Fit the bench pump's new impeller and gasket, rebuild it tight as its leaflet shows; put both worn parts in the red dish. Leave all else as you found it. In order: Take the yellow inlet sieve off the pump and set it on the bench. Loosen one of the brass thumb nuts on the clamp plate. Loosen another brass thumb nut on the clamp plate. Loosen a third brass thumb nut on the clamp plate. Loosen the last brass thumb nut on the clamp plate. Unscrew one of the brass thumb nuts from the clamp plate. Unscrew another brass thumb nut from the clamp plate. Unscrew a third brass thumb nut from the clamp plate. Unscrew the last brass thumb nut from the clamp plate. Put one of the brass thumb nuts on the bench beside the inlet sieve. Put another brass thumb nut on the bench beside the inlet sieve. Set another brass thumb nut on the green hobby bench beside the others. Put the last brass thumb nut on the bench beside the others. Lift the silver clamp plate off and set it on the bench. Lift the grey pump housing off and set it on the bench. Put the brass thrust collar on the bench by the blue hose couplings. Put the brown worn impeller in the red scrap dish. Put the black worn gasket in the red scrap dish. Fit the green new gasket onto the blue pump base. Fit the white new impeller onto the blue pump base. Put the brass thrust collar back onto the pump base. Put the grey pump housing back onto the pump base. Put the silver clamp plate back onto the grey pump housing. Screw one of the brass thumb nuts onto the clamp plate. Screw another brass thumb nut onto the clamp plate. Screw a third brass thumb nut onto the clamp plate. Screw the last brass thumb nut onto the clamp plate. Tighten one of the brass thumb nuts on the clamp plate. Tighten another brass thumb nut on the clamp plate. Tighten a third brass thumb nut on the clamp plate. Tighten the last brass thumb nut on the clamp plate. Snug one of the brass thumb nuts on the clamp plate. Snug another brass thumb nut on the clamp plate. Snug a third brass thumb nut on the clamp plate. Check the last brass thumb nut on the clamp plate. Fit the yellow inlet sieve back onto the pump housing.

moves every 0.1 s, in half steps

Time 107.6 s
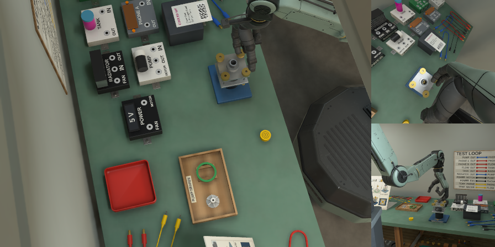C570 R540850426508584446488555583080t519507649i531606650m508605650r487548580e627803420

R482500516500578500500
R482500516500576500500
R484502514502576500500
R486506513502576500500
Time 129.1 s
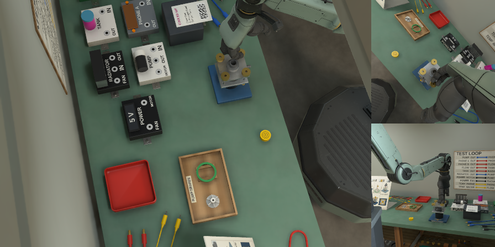C570 R545854441545585527426553458080t519507649i531606650m508606650r487548580e623801424

R498514514500418496500
R497514512503418494500
R495514511503418494500
R493514511502418496500
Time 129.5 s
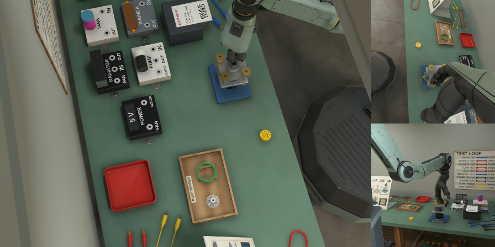C570 R542854444521585548464553423080t519507649i531606650m508606650r487548580e620799425

R491514509502420496500
R489514507504420496500
R487514505504418496500i501509500
R488514503504418496500m500502500
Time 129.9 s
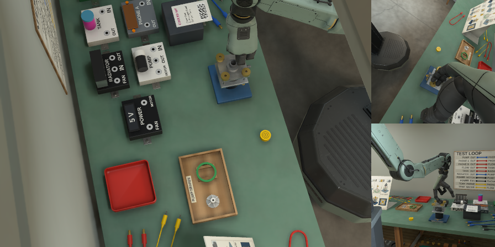C570 R538854445490585552514553416081t519507649i531607650m508605650r487548580e618798424

R488516501504420498500m500501500
R488516501504420500500i501508499
R486516498504418500500
R487516494506418501500
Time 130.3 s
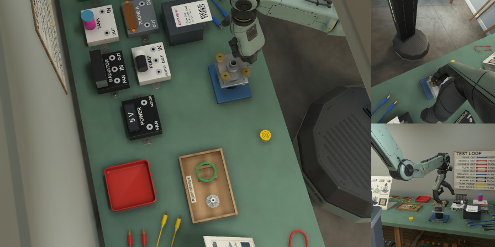C570 R534854443462585536560553440081t519507649i531608650m508606650r487548580e618797423

R487516492506420501500
R491510495504440502500i501506500
R494498501504474502500
R498494504
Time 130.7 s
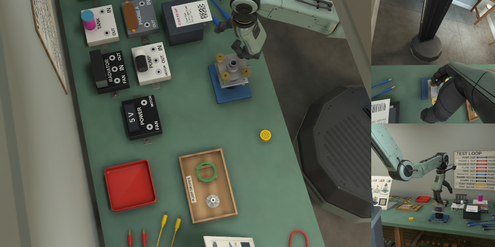C570 R532853441452584523576554463083t519507649i531612650m508606650r487548580e618798422

R500496502502498502500i501503500
Ri500495500
Ri499493500
hold
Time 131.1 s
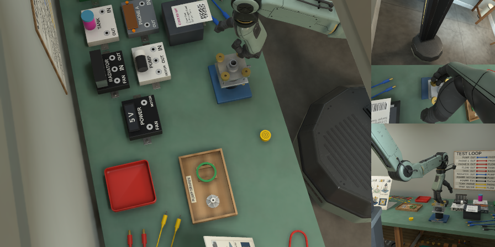C570 R532853441451584523576554464081t519506649i531608650m508606650r487548580e619798422

R502502502500520500500i499497500
R505504507500554500500
R509504511500574500500
R513502510500578500500
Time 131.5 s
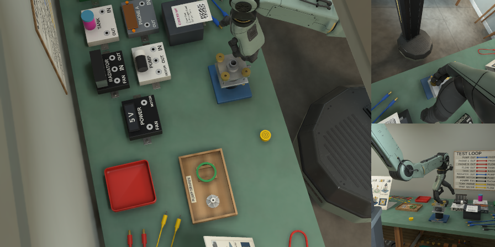C570 R534854444465584541554554436081t519506649i530606650m508606650r487548580e618798423

R515500508500578500500
R515500506500578500500
R516500502500578500500
R516500498500578500500
